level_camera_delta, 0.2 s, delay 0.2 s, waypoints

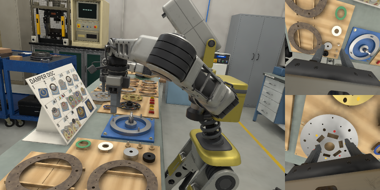R -217 411 1319, 1 100 -1, 59 -1 -81, 78. L -76 264 675, 0 100 0, 9 0 100, 50. Base. Camera 457, 2 30 95, 100 -8 0

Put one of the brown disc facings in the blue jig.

R477511502501500501500 L520590350499509500500 B500500500
